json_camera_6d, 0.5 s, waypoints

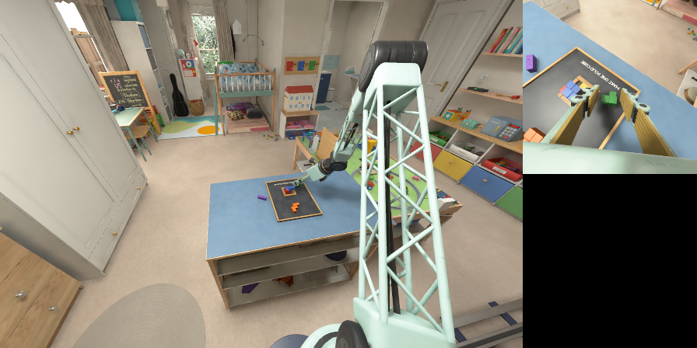R 251 48 1167, -41 35 84, 74 -42 53, 55. Camera 816, 0 -79 -62
{"arm": {"position": [0.251, 0.048, 1.167], "rotation": [-0.535, -0.841, 0.084, 0.738, -0.416, 0.532], "gripper": 0.055}}

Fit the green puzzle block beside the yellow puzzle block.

{"arm": {"position": [0.251, 0.047, 1.167], "rotation": [-0.535, -0.841, 0.084, 0.738, -0.416, 0.532], "gripper": 0.001}}
